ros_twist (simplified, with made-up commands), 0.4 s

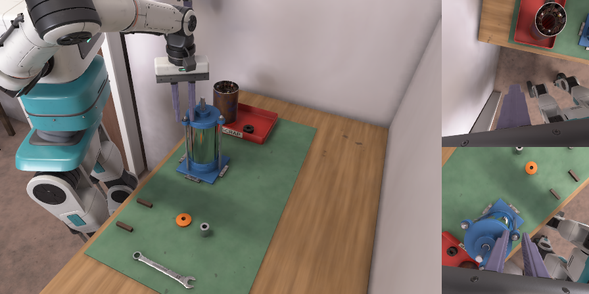R 400 -142 225, 0 0 -100, -99 -15 0, 26. L 392 274 302, 0 0 -100, -12 -99 0, 0. Base. Camera 471 -867 737, 3 76 -65, 100 -2 2

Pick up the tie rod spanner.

right_twist: {linear: {x: -0.012, y: -0.086, z: 0.050}, angular: {x: 0.00, y: 0.00, z: 0.24}}
right_gripper: {position: 0.036}
left_twist: {linear: {x: 0.000, y: 0.000, z: 0.000}, angular: {x: 0.00, y: 0.00, z: 0.00}}
left_gripper: {position: 0.000}
cmd_vel: {linear: {x: 0.000, y: 0.000}, angular: {z: 0.000}}
